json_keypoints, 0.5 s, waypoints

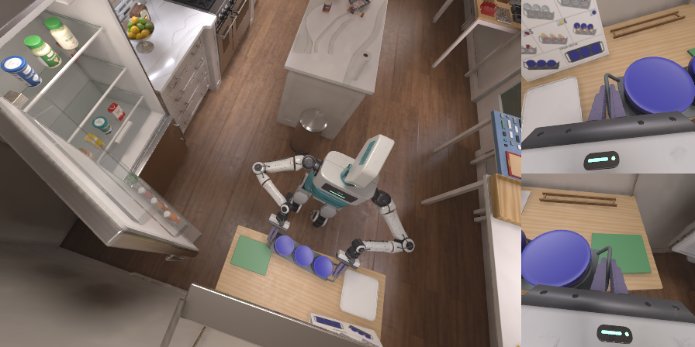R 540 -233 224, 71 0 -70, 1 -100 0, 9. L 542 229 223, 71 -1 -70, -1 -100 0, 9. Base. Camera 753 -323 1704, -37 -11 -92, -46 89 8
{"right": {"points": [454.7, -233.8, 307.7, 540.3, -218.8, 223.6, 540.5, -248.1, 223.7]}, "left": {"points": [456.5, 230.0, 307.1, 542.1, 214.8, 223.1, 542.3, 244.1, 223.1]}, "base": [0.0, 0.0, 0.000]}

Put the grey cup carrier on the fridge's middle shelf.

{"right": {"points": [452.3, -234.2, 310.1, 538.4, -224.5, 226.4, 538.4, -244.8, 226.5]}, "left": {"points": [454.7, 229.6, 310.0, 540.8, 218.8, 226.4, 540.9, 238.8, 226.3]}, "base": [-43.0, 4.8, -0.238]}
